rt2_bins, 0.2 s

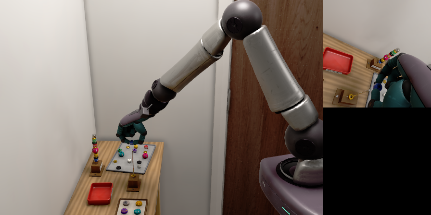R 460 -378 164, 0 0 -100, 83 -56 0, 4, tips 18 33 107, 18 59 108, 6 44 69, -10 41 61, -21 40 55. Base. Camera 655 788 829, -23 -88 -41, -97 26 -2

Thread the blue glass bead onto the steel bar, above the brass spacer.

0 128 128 128 128 128 128 255 128 128 128 128 128 128 128 128 128 128 128 128 128 128 128 128 128 128
